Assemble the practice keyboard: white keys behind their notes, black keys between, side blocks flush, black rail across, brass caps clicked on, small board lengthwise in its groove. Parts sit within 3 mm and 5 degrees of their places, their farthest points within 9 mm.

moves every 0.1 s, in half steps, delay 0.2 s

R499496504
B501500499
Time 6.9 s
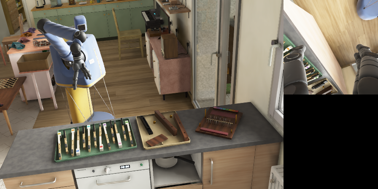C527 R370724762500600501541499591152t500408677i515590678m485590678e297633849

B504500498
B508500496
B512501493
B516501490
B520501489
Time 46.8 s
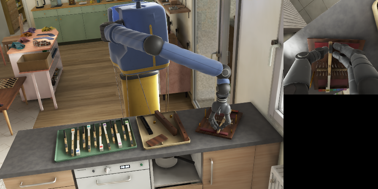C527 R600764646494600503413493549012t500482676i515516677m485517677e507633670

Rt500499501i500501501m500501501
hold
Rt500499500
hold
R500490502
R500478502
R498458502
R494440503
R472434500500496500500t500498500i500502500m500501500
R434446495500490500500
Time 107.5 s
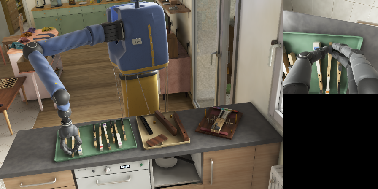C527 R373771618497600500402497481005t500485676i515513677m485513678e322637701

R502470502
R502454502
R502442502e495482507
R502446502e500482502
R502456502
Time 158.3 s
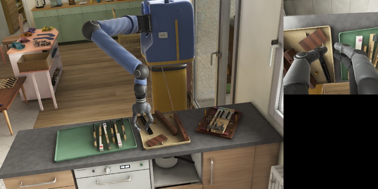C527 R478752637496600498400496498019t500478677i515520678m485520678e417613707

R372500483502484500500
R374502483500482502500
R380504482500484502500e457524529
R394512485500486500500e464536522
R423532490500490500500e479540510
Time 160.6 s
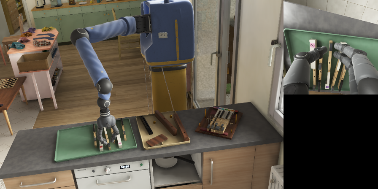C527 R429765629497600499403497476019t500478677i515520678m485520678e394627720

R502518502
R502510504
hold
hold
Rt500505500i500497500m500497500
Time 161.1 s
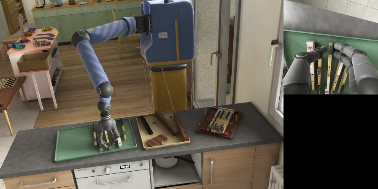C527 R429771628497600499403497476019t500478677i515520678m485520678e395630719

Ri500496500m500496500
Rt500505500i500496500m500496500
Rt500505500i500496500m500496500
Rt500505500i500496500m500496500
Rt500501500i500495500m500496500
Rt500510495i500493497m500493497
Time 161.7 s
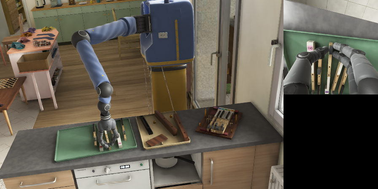C527 R429771628497600499403497476009t500484677i515516678m485516678e395630719

Rt500521489i500485493m500485493
R502494502t500529484i500479490m500479490
R502484502
R502470502i500479490
R502452504m500479490
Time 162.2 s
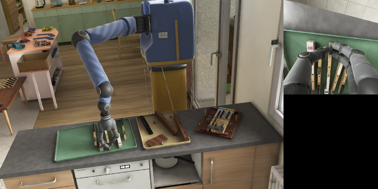C527 R429771628497600499403497476005t500487676i515514678m485514677e395630719

R502442504
R502444502
R502456502
R502474502
hold
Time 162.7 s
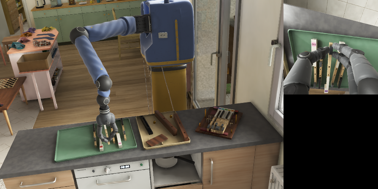C527 R429760629497600499403497476004t500487676i515514677m485514677e393624721

hold
hold
hold
hold
R502482502
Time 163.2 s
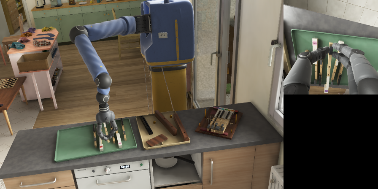C527 R429757628497600499403497476004t500487676i515514677m485514677e393623721

R502468502
R502448502
R508432503502502502500
R531424507502504502500
R562430512502508502500e521468490
R594454519502512500500e532478479
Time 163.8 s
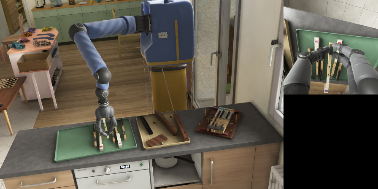C527 R429747629497600499403497476004t500487676i515514677m485514677e392618723

R619480522502516500500e541496468
R627498525502518502500e548506461
R629498523502518502500e554506458
R629496523502516500500e558506458
R627496525502516500500e560508458
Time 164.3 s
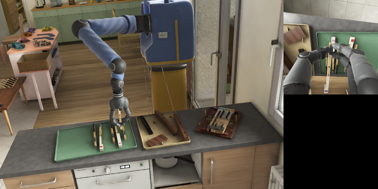C527 R454738633496600500401496488004t500487676i515514677m485514677e400613718

R627496527502516500500e564510457
R627496525502518500500e568514457
R627498523502518500500e572512458
R629498523500516500500e586492459
R629498525502516500500e593480462
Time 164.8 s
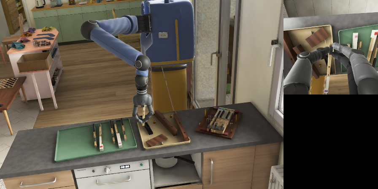C527 R484738638495600501400495502004t500487676i515514677m485514677e417614707

R627494525502516500500e591492465
R625494523502516500500e585508467
R627496525500518500500
R625498525500518500500
R627498525502516500500e604500475
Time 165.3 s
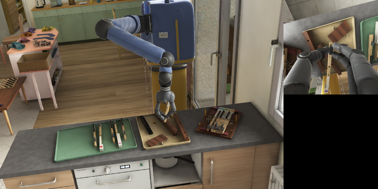C527 R521738645495600503402494519004t500487676i515514677m485514677e440611697

R625498523502516500500e611482483
R627496523500516500500
R627496525500516500500
R621500524502516500500
R609514521502516500500
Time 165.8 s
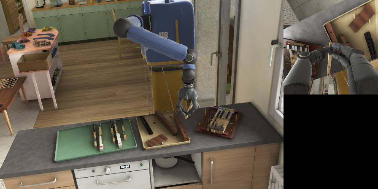C527 R555738651494600505406493534004t500487676i515514677m485514677e468610691

R590532517500512500500
R558548512500508500500
R525554506
R504546504
R498530502
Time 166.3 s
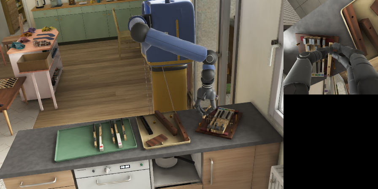C527 R580745655494600506411492545004t500487676i515514677m485514677e491619689

R500518502e500514498
R502510502e502506500
hold
R502498504t500526487i500478490
hold
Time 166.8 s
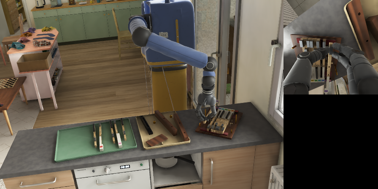C527 R581753655495600506411492546004t500487676i515514677m485514677e492624688

hold
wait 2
R502498502
R500500502
hold
hold
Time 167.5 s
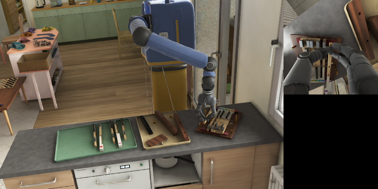C527 R581753655495600506411492546004t500487676i515514677m485514677e492624688

hold
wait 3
R505500506494500501500
R505504510488498503500
R505506510488498505500
R505506508490500505500
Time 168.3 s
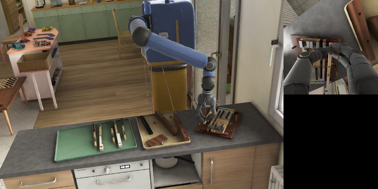C527 R581754656494600503411493546004t500487676i515514677m485514677e492624688

R504508504
R502512504
R500516504498500500500
R502516504496500502500
R504514504496500502500
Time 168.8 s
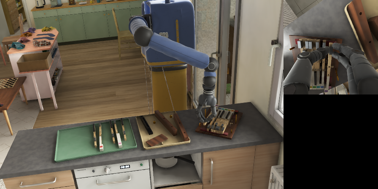C527 R581757656491600498411493546004t500487676i515514677m485514677e494624688

R504510504496500502500t500523489i500480491m500481491
R502504504t500518492i500484493m500484493
R502500504m500485493
hold
hold
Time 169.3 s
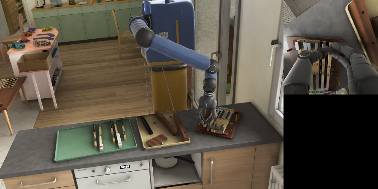C527 R581760656490599495411493546004t500486676i515514677m485514677e496626688

Rt500514494i500488495m500488495
Rt500505498i500496498m500496498
Rt500499500i500501500m500501500
Rt500498500i500502500m500502500
Rt500497500i500503500m500503500
hold
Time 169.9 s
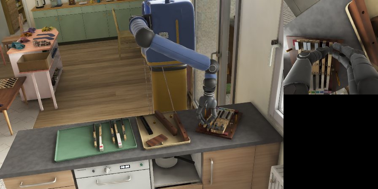C527 R581761657490599495411493546008t500485677i515515678m485515678e496626688

Rt500498500
Rt500498500
hold
hold
Rt500499500
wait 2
R502486504
R500470504t500498500i500502500m500502500
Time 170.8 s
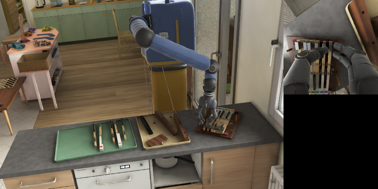C527 R581761657490599495411493546014t500481677i515518678m485518678e496626688

R490452503500504500500
R477444506500512500500
R445454512500524500500e446470501
R411476519502536500500e426462504
R390490521502546498500e400476504
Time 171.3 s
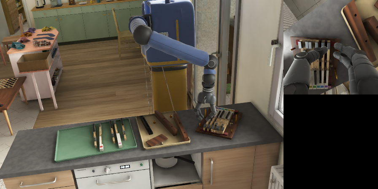C527 R579752657490599495413494549018t500479677i515519678m485519678e492621689

R380498522502552498500e384496506
R376502523502554498500e376510511
R376500523502552500500
R378500524502552500500
R382500526502552500500
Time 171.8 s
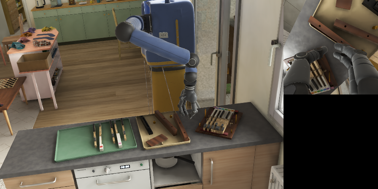C527 R553749662491600499437495577019t500478677i515520678m485520678e464616691

R380502524502552498500e377518535
R378502524502552498500e376514543
R378502524502550498500e380516548
R378500524500550500500e379514557
R378500524500552500500e384516562
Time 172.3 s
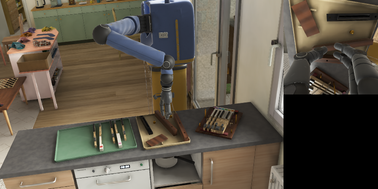C527 R517750668494600504485495599019t500478677i515520678m485520678e430619699

R378502524500552500500e383516570
R380500524500552498500e389516576
R380500524500552498500e394518581
R378500524500552500500e396520587
R376500525500552500500e405520590
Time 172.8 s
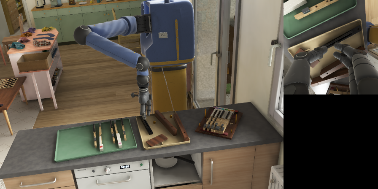C527 R483751674498600505532496595019t500478677i515520678m485520678e398623717

R378500524498550500500e415516591
R380500524498550500500e419516595
R382500524498550500500e425520596
R378500524498552500500e433522597
R378502524498552500500e438522599
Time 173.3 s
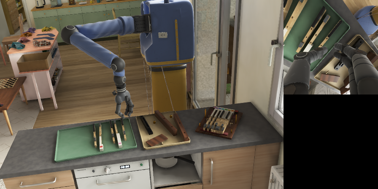C527 R453752680501600504569496572019t500478677i515520678m485520678e372627743

R382502524498550500500e447522594
R390504521498546502500e456520583
R406514520500540502500
R435528513500530502500
R465542510498516502500
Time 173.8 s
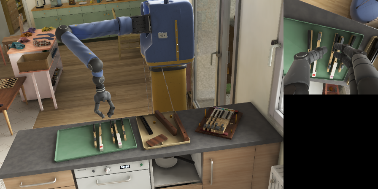C527 R417754686504600501596496529019t500478677i515520678m485520678e356632769

R486540505498506502500
R496528502
R502516502
R502508504
hold
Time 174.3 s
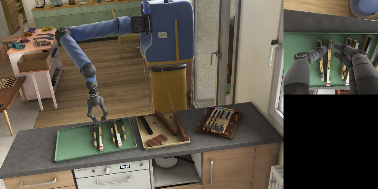C527 R407762688503600501599497514019t500478677i515520678m485520678e353636774

R502498502
hold
hold
hold
hold
hold
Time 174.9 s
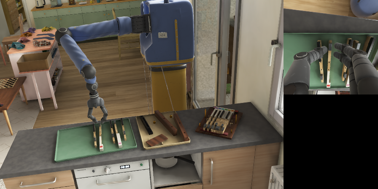C527 R407765688503600500599497514019t500478677i515520678m485520678e353637774

R504494502
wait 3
R502512504
R503526506
R500530504
R500524502
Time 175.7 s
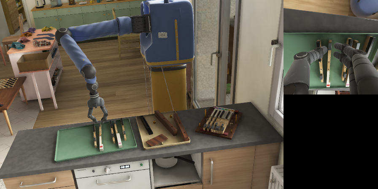C527 R407765688503600500599497514019t500478677i515520678m485520678e354637773

R502512502
hold
hold
Rt500504500i500497500m500497500
Rt500505500i500496500m500496500
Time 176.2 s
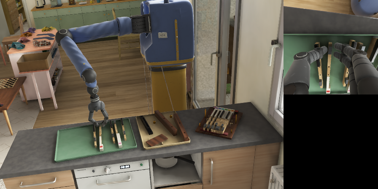C527 R407771688503600501599497514019t500478677i515520678m485520678e354639772

Rt500505500
Rt500505500i500496500m500496500
Rt500505500i500496500m500496500
Rt500501500i500496500m500496500
Rt500506498i500496499m500497499
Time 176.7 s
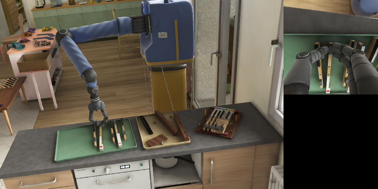C527 R407771688503600500599497514010t500484677i515516678m485516678e354639772

Rt500517492i500488495m500489495
Rt500527486i500481491m500481491
Rt500528484i500479490m500479490
R502494502t500528485i500478490m500478490
R502484502
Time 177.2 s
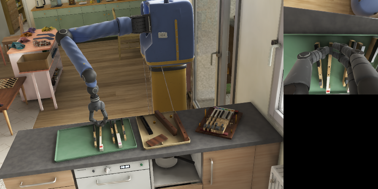C527 R407771688503600500599497514005t500486676i515514678m485514678e354639772

R502470502
R502454502
R502442502
R502444502
R502458504
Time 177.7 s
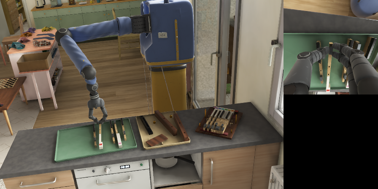C527 R407764688503600500599497514004t500487676i515514678m485514677e353638774

R502476502
R502488500
hold
hold
R502484504
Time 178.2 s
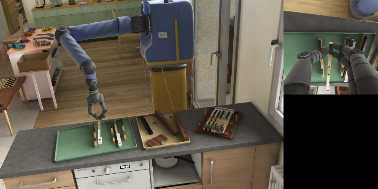C527 R407757688503600501599497514004t500487676i515514678m485514677e353636776

R502468504
R502448502e497482508
R508432501
R532422495500490500500
R559430490500480500500
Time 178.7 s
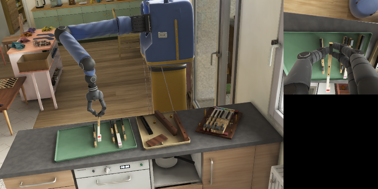C527 R407750688503600500599497514004t500487676i515514678m485514677e352634777

R592454479500468500500
R616482474502460498500e542476415
R628498471502456498500e554460402
R626496471500456500500e559458404
R626494473498454498500e563468407
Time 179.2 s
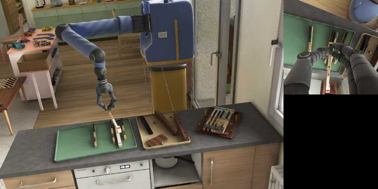C527 R428738683504600502592496539004t500487676i515514678m485514677e358628765

R626496475500456498500e565482409
R626496473500456498500e569486410
R628496473500456498500e575484412
R626498473500456498500e580488415
R628496471498456498500e588492417
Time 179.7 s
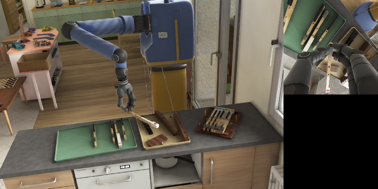C527 R458738676503600503572496570004t500487676i515514678m485514677e376619739

R626496471498456498500e589494423
R626496473500456498500e593494426
R624496473500456498500e596494432
R626496473500454498500e606496433
R626496473500456498500e608496439
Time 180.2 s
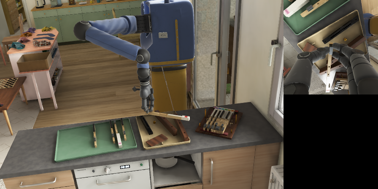C527 R495738667502600505534495594004t500487676i515514678m485514677e402615716

R626498471500458498500e611496444
R626498473500456498500t500527486i500477489e614496450
R626496473500456498500e616496456
R626496473500456498500e621498462
R624496471498456498500e623500467
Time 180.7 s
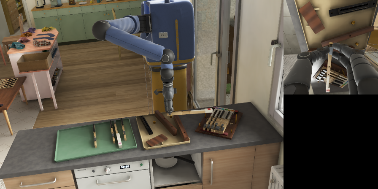C527 R525738660501600507497493600004t500487676i515514678m485514677e433612699

R624496473498456498500e626500473
R626496473500456498500e632502478
R626498471500456498500e637502486
R626498471498456498500e640502494
R626496473498456498500e647502501
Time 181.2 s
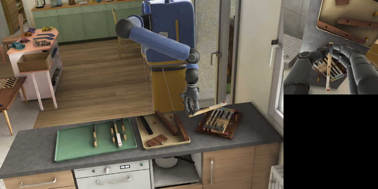C527 R562738651499600508453492588004t500487676i515514677m485514677e469611691

R626496473500456500500
R626496471500456500500
R622500474498458500500e649528523
R610516477498462498500e635546524
R587534481498470498500
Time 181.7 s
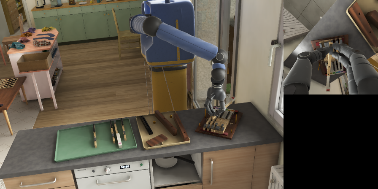C527 R595738643496600508422491562004t500487676i515514677m485514677e508611692

R551550489498480498500
R518556496
R500548500
R496534502
R496518502
